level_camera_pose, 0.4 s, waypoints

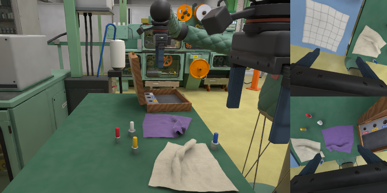R 62 116 842, 0 100 0, -4 0 100, 110. L 166 114 273, 0 100 0, -4 0 100, 110. Base. Camera 414, 0 31 95, 100 -2 0
R516529461500600500496500600110 L542529318500600500496500600110 B500500500

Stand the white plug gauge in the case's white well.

R510537455494600500494499600068 L542528318500600500496500600110
